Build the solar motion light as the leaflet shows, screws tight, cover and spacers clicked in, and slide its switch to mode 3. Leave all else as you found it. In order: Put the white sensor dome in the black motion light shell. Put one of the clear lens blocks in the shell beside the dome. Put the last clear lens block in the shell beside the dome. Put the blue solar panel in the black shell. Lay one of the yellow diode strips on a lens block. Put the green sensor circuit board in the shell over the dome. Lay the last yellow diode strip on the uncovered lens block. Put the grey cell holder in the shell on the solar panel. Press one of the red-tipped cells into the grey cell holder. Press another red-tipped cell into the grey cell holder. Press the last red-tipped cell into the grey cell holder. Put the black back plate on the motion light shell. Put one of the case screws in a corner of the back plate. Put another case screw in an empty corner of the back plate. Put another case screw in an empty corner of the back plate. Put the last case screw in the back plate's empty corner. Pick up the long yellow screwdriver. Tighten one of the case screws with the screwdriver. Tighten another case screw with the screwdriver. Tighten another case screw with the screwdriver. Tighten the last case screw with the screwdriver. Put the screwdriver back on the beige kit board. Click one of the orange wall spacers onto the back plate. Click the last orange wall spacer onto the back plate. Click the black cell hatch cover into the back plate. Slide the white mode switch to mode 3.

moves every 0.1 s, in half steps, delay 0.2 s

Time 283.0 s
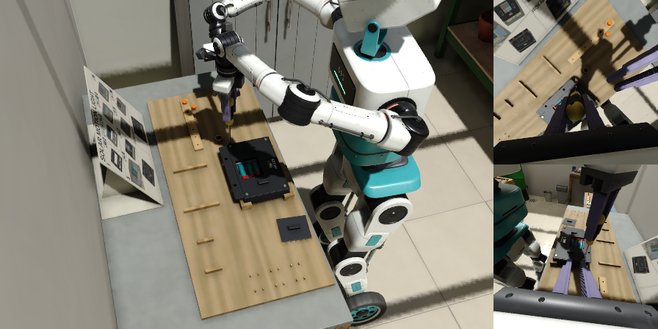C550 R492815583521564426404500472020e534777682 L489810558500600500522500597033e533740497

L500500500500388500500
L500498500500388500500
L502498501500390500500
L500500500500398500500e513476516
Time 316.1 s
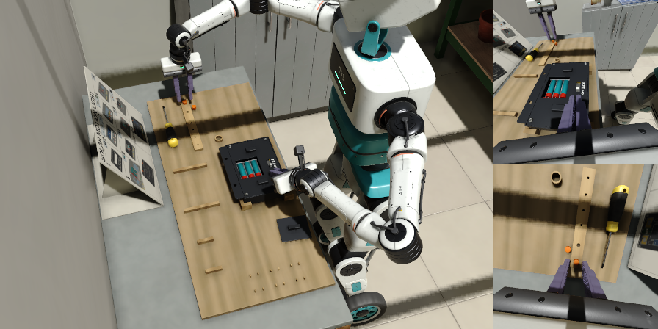C550 R448850618500600500404500474031e512773657 L523844530465566567589501546004e590780426

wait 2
R498504499
R498510499
R498514499
R498518499
R500520500
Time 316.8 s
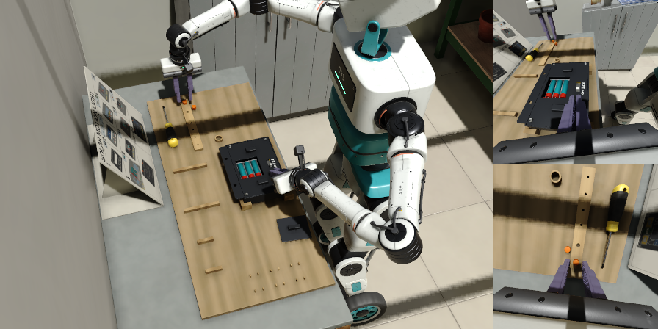C550 R448850618500600500404500474031e512774656 L523844530465566567589501546004e590780426

R500514500
R497508500
hold
hold
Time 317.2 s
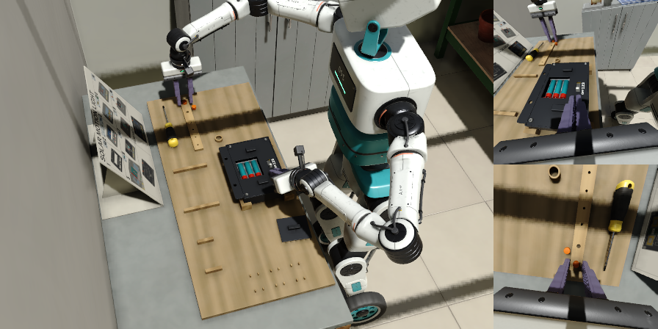C550 R448854618500600500404500474031e512775656 L523844530465566567589501546004e590780426

R500500500500500500469
hold
hold
R498500499
hold
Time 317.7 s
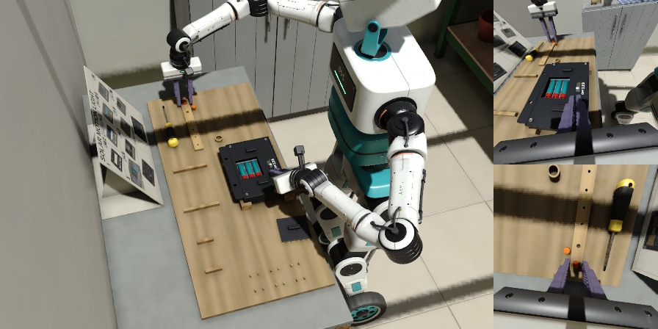C550 R448854618500600500404500474020e512776656 L523844530465566567589501546004e590780426

hold
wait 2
R500490500
R501478498
R502454494e499474502 Le496504502
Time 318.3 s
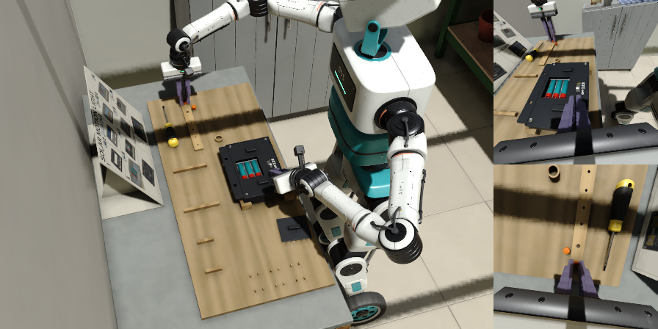C550 R448854618500600500404500474013e512776656 L523844530465566567589501546004e590780426

R506438484e497468500
R515446463e498476496
R527468439e493484486
R535486420
